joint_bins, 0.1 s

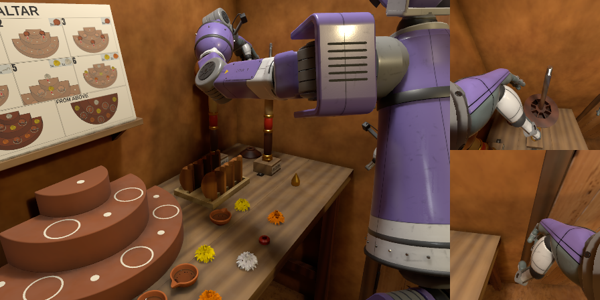R joints 63 50 -80 125 4 -94 140, 435 -183 69, 34 22 -91, 54 -84 0, 30, tips 16 16 107, 16 78 108, 6 43 74, -10 40 66. L joints 97 36 -33 66 85 -86 8, 625 195 392, -19 -49 -85, -93 37 -1, 96, tips 15 12 123, 24 -106 124, 6 -106 126, -10 -41 66. Torso joints 441. Base. Camera -549 451 562, 92 -11 -37, -12 -99 -2

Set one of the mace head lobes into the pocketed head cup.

128 128 128 128 128 128 128 81 128 128 128 128 128 128 128 128 128 128 128 128 128 128 128 128 128 128 128 255 128 128 128 126 128 128 128 134 128 128 128 128 128 128 128 128
